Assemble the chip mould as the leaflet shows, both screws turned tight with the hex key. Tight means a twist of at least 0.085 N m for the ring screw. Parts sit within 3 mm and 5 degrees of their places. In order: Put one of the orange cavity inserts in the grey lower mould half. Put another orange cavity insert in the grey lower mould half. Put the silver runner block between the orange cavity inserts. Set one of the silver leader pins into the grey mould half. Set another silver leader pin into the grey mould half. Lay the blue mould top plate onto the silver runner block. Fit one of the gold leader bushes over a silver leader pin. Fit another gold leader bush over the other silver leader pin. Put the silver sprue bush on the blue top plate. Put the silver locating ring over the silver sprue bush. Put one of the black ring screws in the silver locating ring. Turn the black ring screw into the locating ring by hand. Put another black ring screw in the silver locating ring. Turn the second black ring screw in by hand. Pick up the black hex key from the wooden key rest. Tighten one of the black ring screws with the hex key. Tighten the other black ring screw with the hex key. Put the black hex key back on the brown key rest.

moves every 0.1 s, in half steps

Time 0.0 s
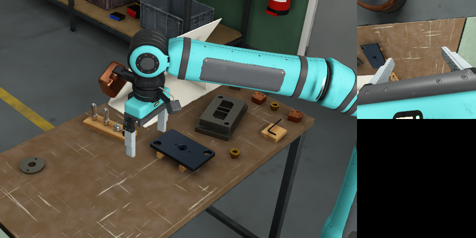C535 R492678485500600500444500417110

R503498500
R515500517500504500500
R534504543500508500500
R554508574500514500500
R570510595500518500500
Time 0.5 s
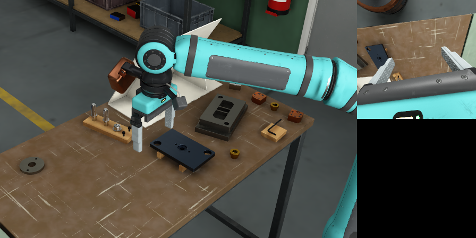C535 R497679493500600500440500420110

R577512604500520500500
R582512609501522501500
R582514611501522501500
R582514611503522500500
R582514611501522499500
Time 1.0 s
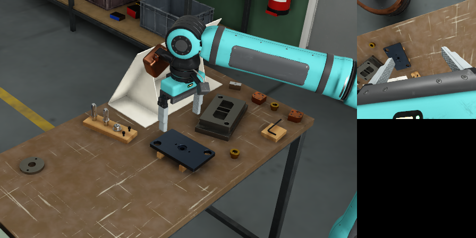C535 R513682517499600499428499431110

R580514610501522499500
R580514610501522499500
R580514610503520500500
R582514611503520500500
R582514611503522500500
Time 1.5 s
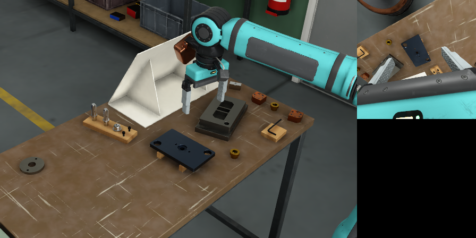C535 R530686540499600499418499443110

R582512611501522499500
R580514610501522499500
R580514610501522499500
R580514610503522497500
R582514611503522497500
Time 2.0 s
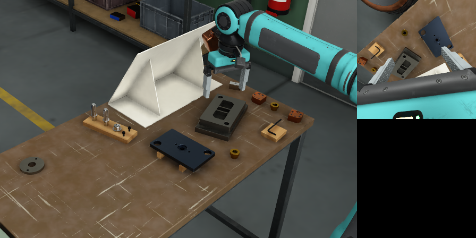C535 R546689564499600499409499458110

R580514613503520497500
R582516611501522499500
R580516610501522499500
R580514610501522499500
R579514609501520499500
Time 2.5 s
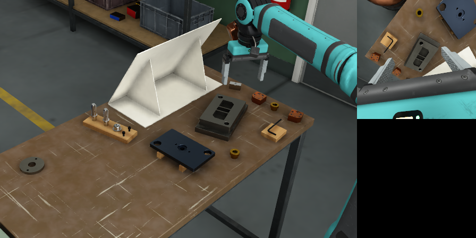C535 R563692588499600499404499473110

R570512597503518500500
R558510578501516499500
R539506551
R522502526
hold
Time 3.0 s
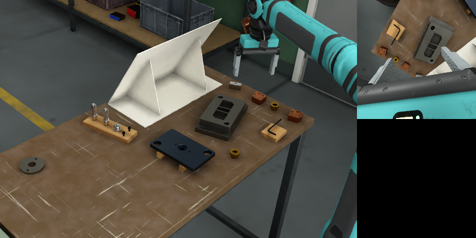C535 R572695601500600499402499481110

hold
hold
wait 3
R500496497
R501494496
hold
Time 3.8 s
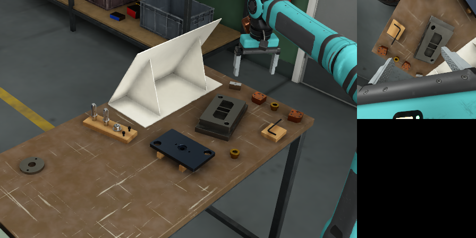C535 R572694601500600500402500481110

R501496496
R500498497
hold
R506500500501502501460
R531504508501508501460
R560510518500516500460
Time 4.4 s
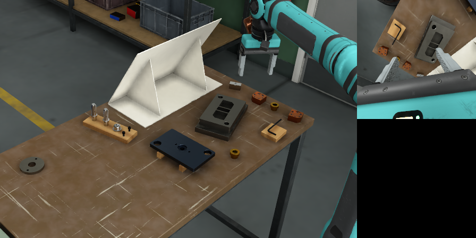C535 R575695602500600500401500483076

R588516529500524500474
R607522536500528500500
R615524538501530499500
R620526540501530499500
R615534538501532499500
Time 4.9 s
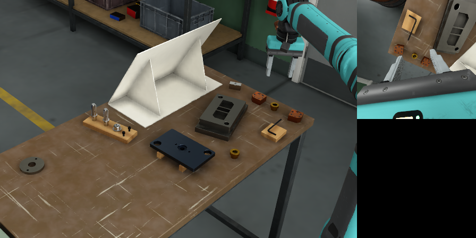C535 R597700610499600500400499504061

R611548537501532499500
R597568532500532497500
R584586528500530497500
R564604520500530497500
R550612514501530499500
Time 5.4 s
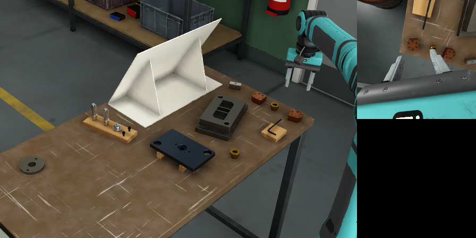C535 R616717617500600500404500527061

R531618508501530499500
R521614504501528499500
R511596500501524499500
R506570500501516499500
R501542499
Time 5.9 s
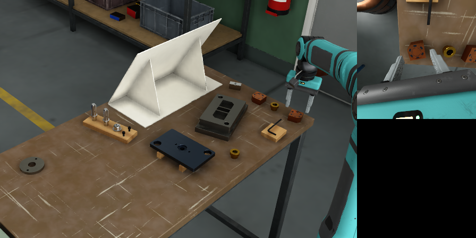C535 R619738618500600500410500544061

R500522497500504500500
R500508497
hold
hold
R501500499
R501508499
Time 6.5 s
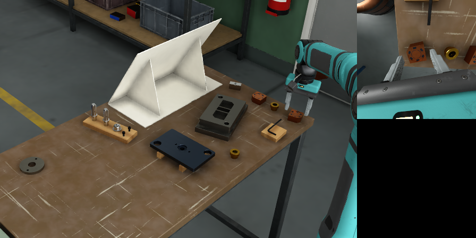C535 R619740618500600500411500545061

R501518499
R501522499
R501518499
R501510499
hold
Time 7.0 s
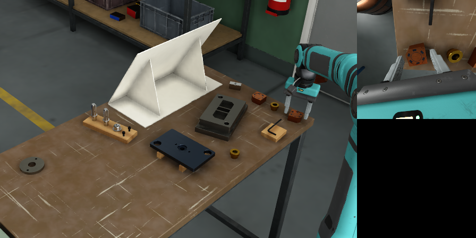C535 R619744618500600500411500545061

hold
R500496497500500500460
R500496497500500500460
R500496497500500500460
R500498497500500500460
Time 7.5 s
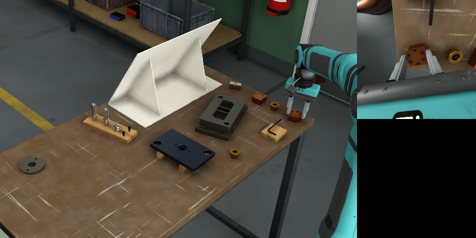C535 R619744618500600500411500545044

R500498497500500500490
R500498497500500500490
R500498497500500500490
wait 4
R500486497
R499474499500498500500
R489462497500488500500
R476458499501474501500
R459460500501462501500
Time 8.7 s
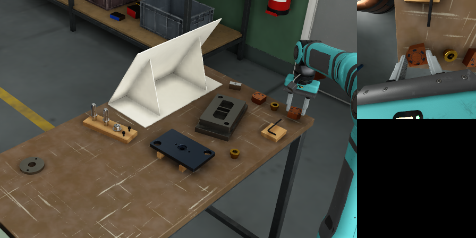C535 R618740618500600500408500539044

R446464501500456500500
R438470501500454500500
R434476500500452500500
R434478500501452501500
R435480499501452501500
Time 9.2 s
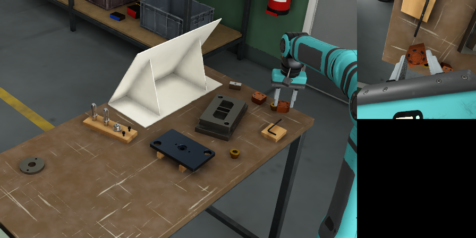C535 R605734619500600500400500506044

R434482500501452501500
R434484500500452500500
R434484500499452501500
R434484500499452501500
R434482500500452503500
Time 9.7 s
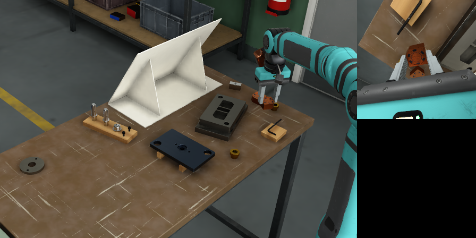C535 R591732619500600500405500470044

R434482500501454501500
R434482500501454501500
R434484500500454500500
R434486500500452500500
R434486500500452500500
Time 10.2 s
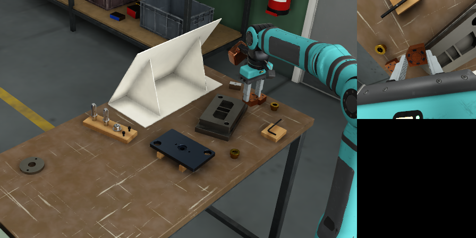C535 R576729620500600500421500439044

R434486500499452501500
R432488499499452501500
R434492500499452501500
R436496500501454501500
R448504500501462501500
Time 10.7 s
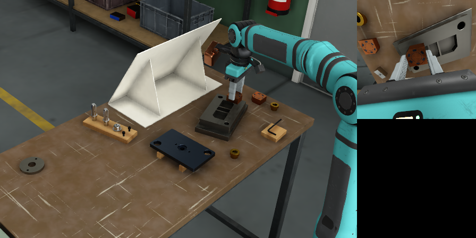C535 R562728620500600500447500415044

R463512498501470501500
R480516498
R491514497500492500500
R499508499
hold
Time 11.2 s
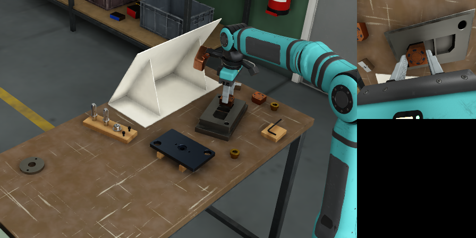C535 R557731620500600500460500409044

hold
hold
R501500496
R503504497
R503508497
R501506499
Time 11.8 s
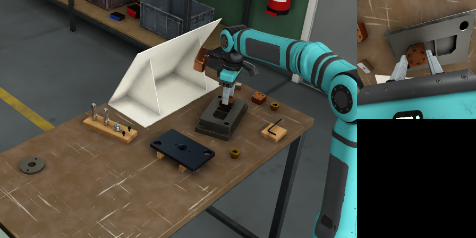C535 R557733620500600500459500409044

R500504497
R500502497
hold
hold
hold
R500500497
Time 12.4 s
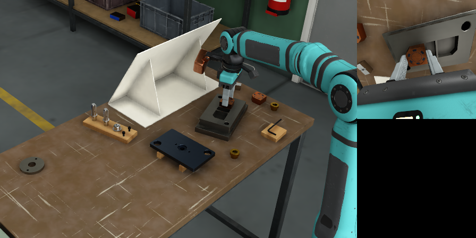C535 R557734620500600500459500409044

R500506497
R500510497
R500510497
R500506497
R500504497
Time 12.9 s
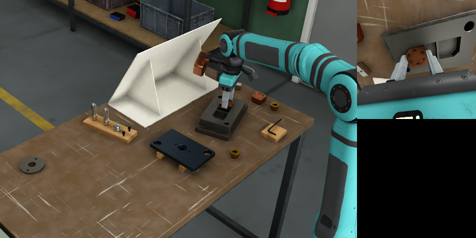C535 R557737620500600500459500409044

hold
hold
hold
hold
R503500497500500500510
hold
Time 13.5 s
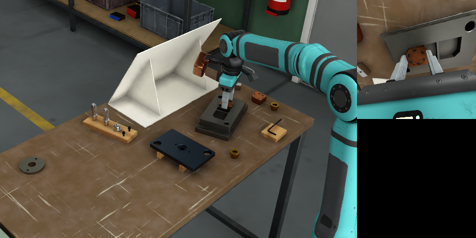C535 R557737620500600500459500409047

hold
R500498497
R500492497
R500484497
R511474505500504500500
R532466522500508500500
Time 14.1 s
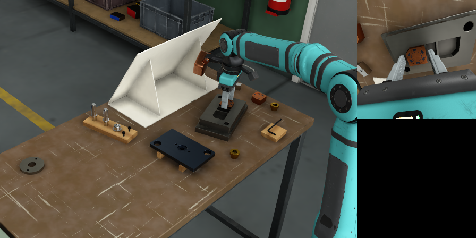C535 R557735620500600500459500409054

R558472541500514500507
R579482559500520500500
R593496567500522500500
R599504573500524500500
R599512573500524500500
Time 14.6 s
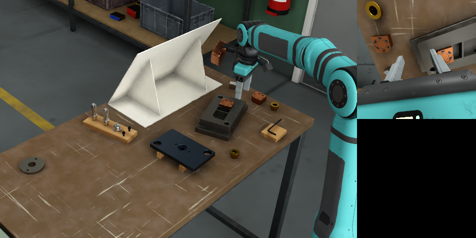C535 R573733632499600500447499415061

R596520570501524499500
R583524560501520499500
R560530544501514499500
R536528526501508499500
R516522510501504499500
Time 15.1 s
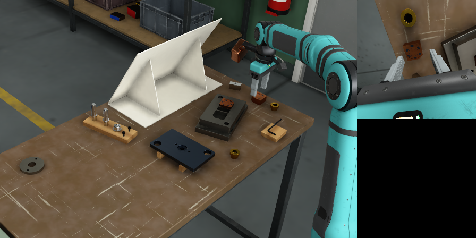C535 R589738645499600499436499423061

R507512501
hold
hold
hold
R499508499
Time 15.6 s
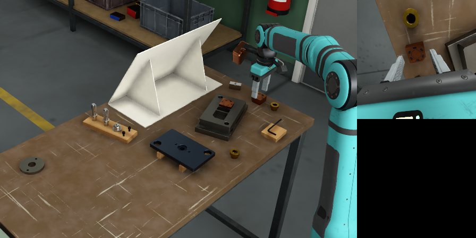C535 R590740645500600500436500424061

R500518500
R500524500
R500518500
R500508497
R500502497
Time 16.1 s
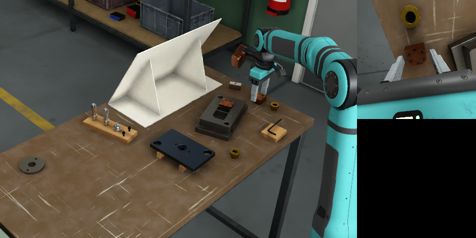C535 R589744646500600500436500424061

hold
R500498497500500500460
R500498497500500500460
R500498497500500500460
R501498499500500500490
R501496499500500500490
R501496499500500500490
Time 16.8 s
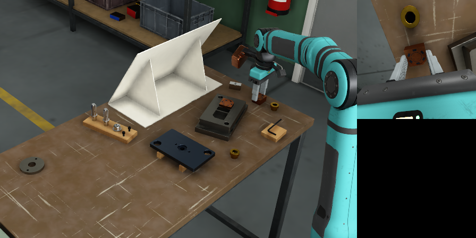C535 R589744646500600500436500424044

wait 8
R501484496
R501470493
R495452473500496500500
R489440448501492501500
R481436418501488501500
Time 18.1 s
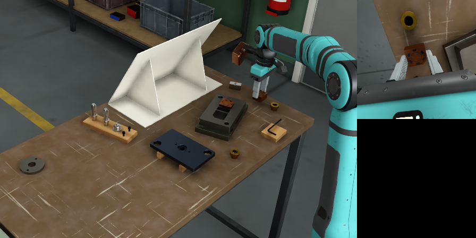C535 R589739642500600500437500422044

R475442396500486500500
R466452385500486500500
R458458382500486500500
R440464390500484500500
R421470400500484500500
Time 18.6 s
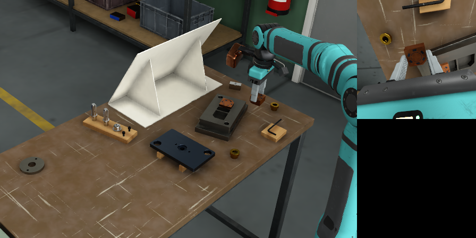C535 R581729619500600500446500416044

R402476420500484500500
R388482437499486501500
R380490452499486501500
R380500460499486501500
R402512470499488501500
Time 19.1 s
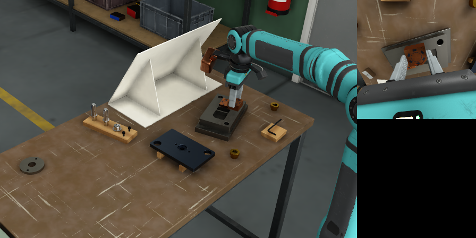C535 R559726606500600500455500411044

R429522479499490501500
R462524488
R483520495
hold
hold
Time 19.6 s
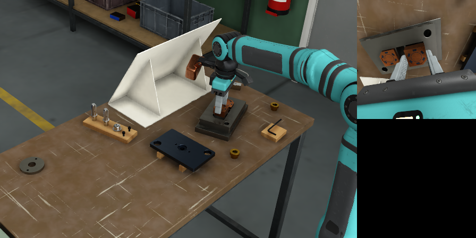C535 R549731603500600500459499409044

R501498499
hold
hold
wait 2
R500500497
R500506497
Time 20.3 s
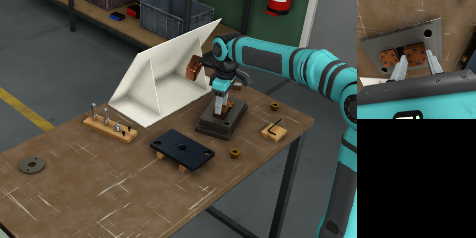C535 R550732603500600500459499409044

R500508497
R500508497
R500506497
R500504497
hold
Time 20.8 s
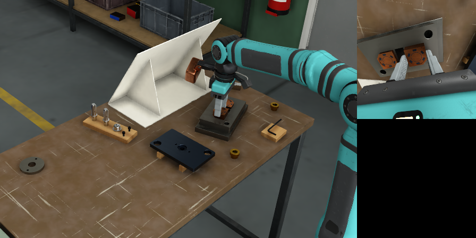C535 R549734603500600500459500409044

hold
hold
R500500497
R500506497
R500510497
R501510499
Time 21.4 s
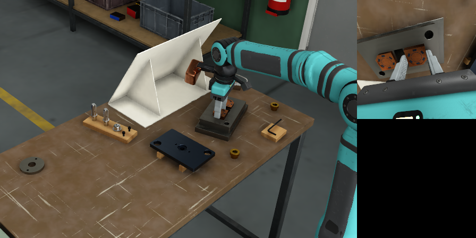C535 R549736603500600500459500409044

R501506499
R501504499
hold
hold
R500502497500498500510
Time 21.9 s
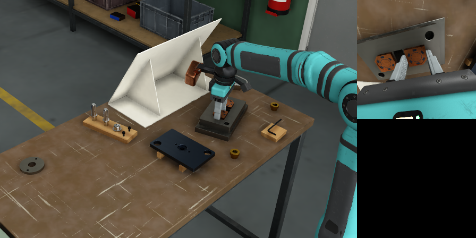C535 R549737603500600500459500409044

hold
hold
hold
R500496497
R500488497
R501478499500502500500
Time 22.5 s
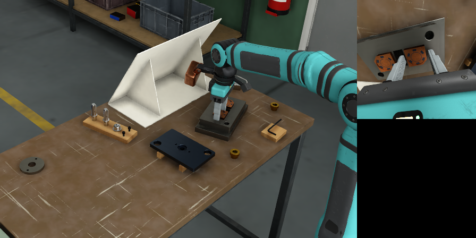C535 R549737603500600500460500408054

R510462504500512500500
R522452515500524500507
R538452533501536501500
R551460546500542500500
R562474557501546499500
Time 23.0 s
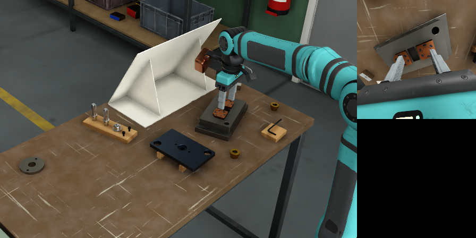C535 R556728609499600499441499419061

R566486561501548499500
R566492564501548499500
R564496566500546500500
R557496571500546500500
R550498575501546499500
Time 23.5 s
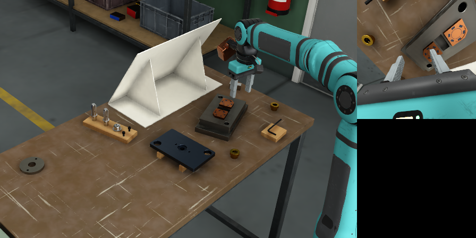C535 R569727624499600499417499444061

R539498581501548499500
R529498586501546499500
R516498587501546499500
R506498589501546499500
R496498588501546499500
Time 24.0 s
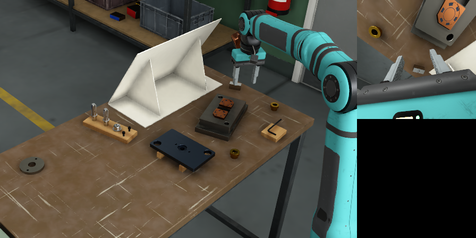C535 R573727643500600500403500476061

R492500589500548500500
R488508588500548500500
R488518585500546500500
R486534575501546499500
R489548561501544499500
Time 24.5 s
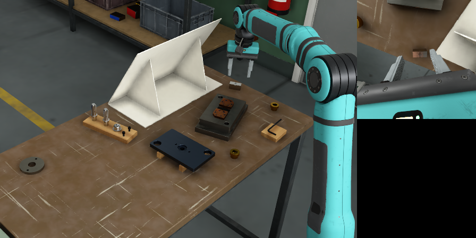C535 R571731661500600499401500511061

R492550540503536500500
R498546520501526501500
R500532506501514501500
R500520500
hold
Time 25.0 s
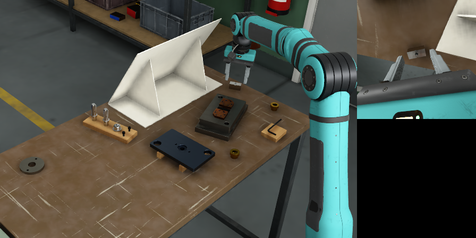C535 R570740666500600500404500526061

R500500497
hold
hold
R501508499
R500518500500502500500
R501524501
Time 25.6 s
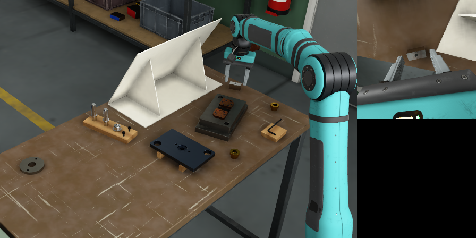C535 R570742666500600500404500527061

R501518499
R503510497
R501502496
hold
hold
R500496497501500499460
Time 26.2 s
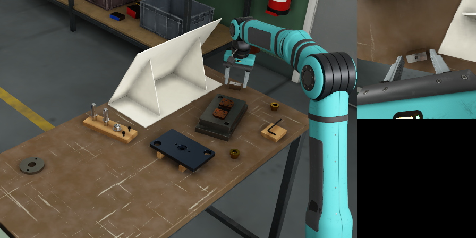C535 R570744666500600500404500527061

R500496497501500499460
R500496497500500500460
R501496499500500500490
R501496499500500500490
R500496497500500500490
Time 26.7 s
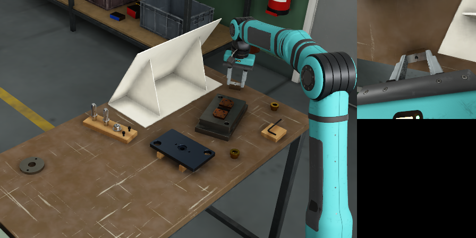C535 R570744666500600500404500527043

R500496497
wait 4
R500486497
R500472494
R507452476
R512442450500504500500
